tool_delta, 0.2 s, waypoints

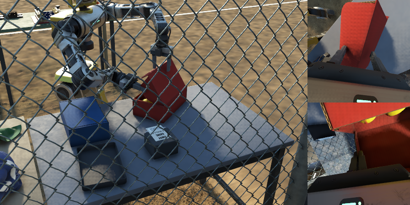R -43 765 1560, 85 17 -50, 51 -1 86, 2. L 44 696 1685, 0 100 0, 87 0 -49, 72. Base. Camera 926, 0 47 88, 100 0 0

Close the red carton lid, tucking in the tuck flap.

R499500501500500500498 L501508520500500500494 B500500500
